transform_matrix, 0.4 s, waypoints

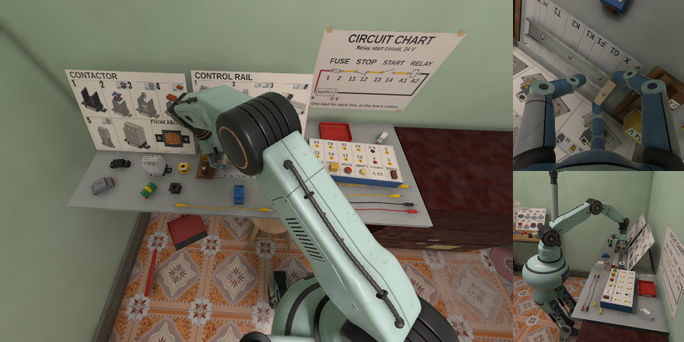R 458 343 43, -1 -37 -93, 2 93 -37, 49, tips 0 -30 146, 30 15 147, -30 15 146. Base. Camera 39 213 673, 51 2 -86, 4 -100 0
matrix: -1.000 0.016 -0.010 0.458 0.019 0.930 -0.366 0.343 0.004 -0.366 -0.931 0.043; gripper: 0.049; thumb: 0.000 -0.030 0.146; index: 0.030 0.015 0.147; middle: -0.030 0.015 0.146
base: 0.000 0.000 0.000

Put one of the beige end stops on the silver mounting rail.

matrix: -1.000 0.013 -0.019 0.458 0.019 0.934 -0.358 0.343 0.013 -0.358 -0.934 0.044; gripper: 0.061; thumb: 0.000 -0.040 0.147; index: 0.035 0.020 0.146; middle: -0.034 0.020 0.146
